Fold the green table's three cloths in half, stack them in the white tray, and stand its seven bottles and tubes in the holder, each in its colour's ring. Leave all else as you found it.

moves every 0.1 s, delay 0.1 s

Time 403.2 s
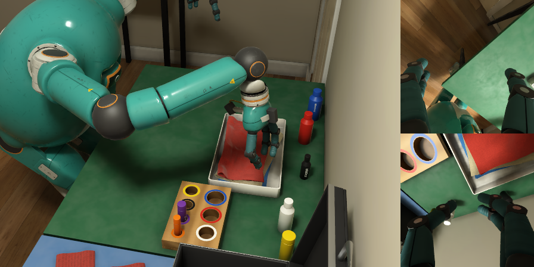C538 R536679460519598489552500585035t500473645i512525646m488526647e455639446 L500660627509600498555494417126t500575645i512426646m488426646e463624691

R533503517499491499500e527498526
R532504517499492499500e524498527
R531504516500493498500e522499527
R529505515500493499500
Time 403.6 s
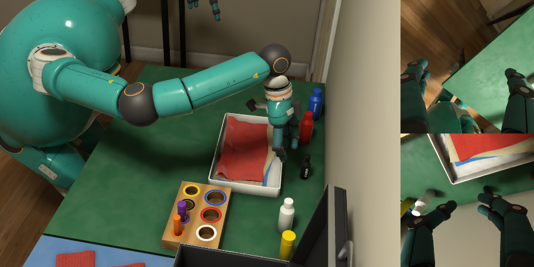C538 R550680468521597490541500591035t500473645i512525646m488526647e466639458 L500660627509600498555494417126t500575645i512426646m488426646e463624691

R527504514499493499500
R524505513499494499500 L500500500
R521504511500495498500
R513503506500497499500
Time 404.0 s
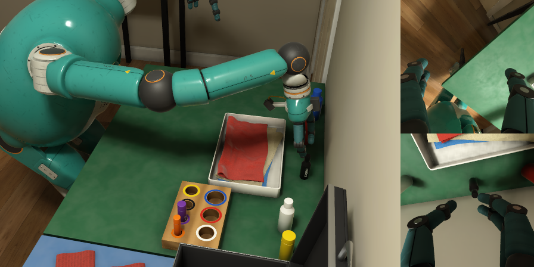C538 R562682474522597492532500595035t500473645i512525646m488526647e475639471 L500660627509600498555494417126t500575645i512426646m488426646e463624691

hold
R500499500
hold
R500501500
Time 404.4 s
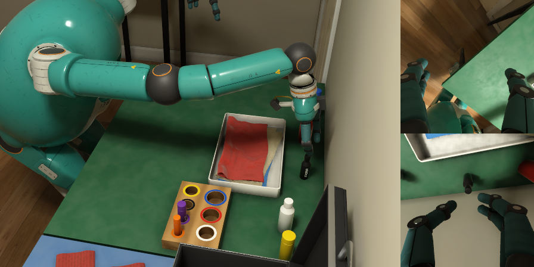C538 R565683476523597493529500596035t500473645i512525646m488526647e478639476 L500660627509600498555494417126t500575645i512426646m488426646e463624691

R500504500
R499507500
R498509500
R498510500
